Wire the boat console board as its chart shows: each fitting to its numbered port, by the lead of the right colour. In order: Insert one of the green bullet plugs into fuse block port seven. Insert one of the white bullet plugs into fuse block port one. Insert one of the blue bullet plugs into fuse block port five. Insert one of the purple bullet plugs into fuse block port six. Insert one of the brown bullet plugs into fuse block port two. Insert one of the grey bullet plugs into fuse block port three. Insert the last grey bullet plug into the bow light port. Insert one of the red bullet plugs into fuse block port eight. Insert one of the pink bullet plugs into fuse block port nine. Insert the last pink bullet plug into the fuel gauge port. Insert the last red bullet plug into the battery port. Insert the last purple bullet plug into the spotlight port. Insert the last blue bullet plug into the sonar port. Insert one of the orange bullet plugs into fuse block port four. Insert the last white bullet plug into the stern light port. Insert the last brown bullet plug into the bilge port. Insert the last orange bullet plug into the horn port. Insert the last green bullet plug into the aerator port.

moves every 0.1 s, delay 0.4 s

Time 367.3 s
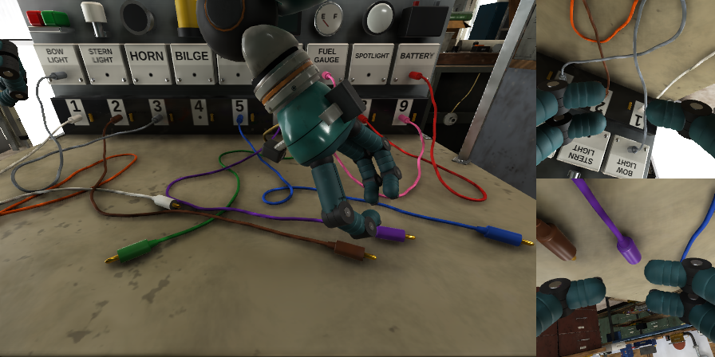C529 R530544300563574477551483584025t500478629i512520631m488521631e553459300 L416520326500574567407524474026t500522630i512479630m488479630e366446240 E500529

R507506500
R514515500499499500500
R514520500
R509519499500499500500
R503511500
R500507500t500502500i500497500m500498500
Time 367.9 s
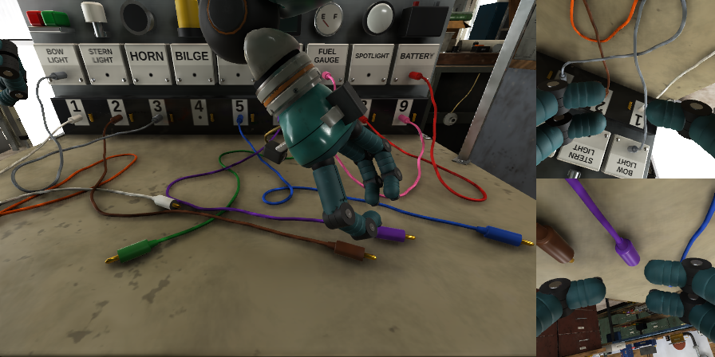C529 R531545301563574477551483584025t500478629i512520631m488521631e554459300 L416520326500574567407524474026t500522630i512479630m488479630e366446240 E500529

Rt500505500i500496501m500495500
hold
Ri500496501m500495500
Rt500503500i500496501m500495500
Ri500496501m500495500
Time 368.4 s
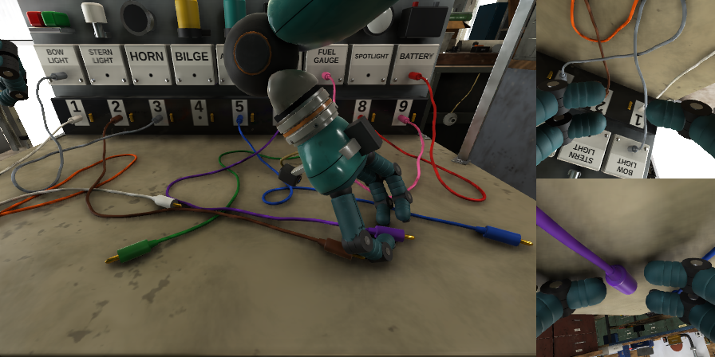C529 R535552301563574477550484585024t500479629i512520630m488521631e556464301 L416520326500574567407524474026t500522630i512479630m488479630e366447240 E500529

Rt500503500i500500501m500495500
Rt500503500m500495500
Rt500503500m500495500
Rt500498500m500495500
Rm500494500
